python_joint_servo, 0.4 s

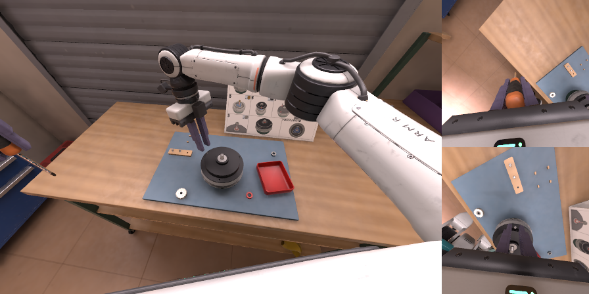R joints 93 -3 -93 55 98 -102 14, 493 0 129, -16 -15 -98, 70 -71 0, 20. L joints 114 71 -89 99 102 -111 71, 409 401 271, 0 0 -100, 64 -77 0, 29. Torso joints 383. Base. Head -8 49. Camera 147 -11 508, 65 -9 -75, -14 -99 0
right.servo_j([1.629, -0.051, -1.622, 0.967, 1.703, -1.772, 0.246])
right.gripper.move(0.020)
left.servo_j([1.987, 1.235, -1.557, 1.735, 1.782, -1.943, 1.236])
left.gripper.move(0.029)
torso.move(0.383)
base.move(0.000, 0.000, 0.000)
head.move(-0.143, 0.855)

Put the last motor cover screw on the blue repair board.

right.servo_j([1.622, -0.050, -1.626, 0.963, 1.705, -1.783, 0.242])
left.gripper.move(0.000)
